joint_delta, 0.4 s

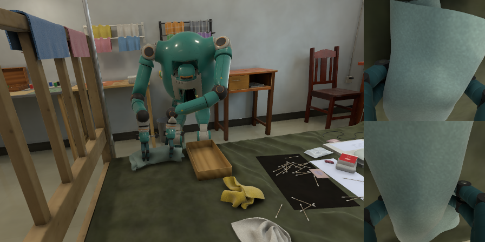R joints 38 24 -18 88 18 -78 6, 479 -222 41, 19 0 -98, 92 34 18, 56, tips 0 -40 146, 12 33 147, -12 34 146. L joints 69 10 -71 70 28 -67 -82, 434 -91 40, 22 -11 -97, 92 34 17, 68, tips 0 47 146, 12 -36 146, -12 -41 147. Torso joints 351. Base. Camera 1486 151 597, -94 -14 -32, -12 99 -6

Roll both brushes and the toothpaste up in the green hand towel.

R507498493480504474497487t500501500i500497500m500497500 L494495510484535510481485t500497500i500500500m500505500
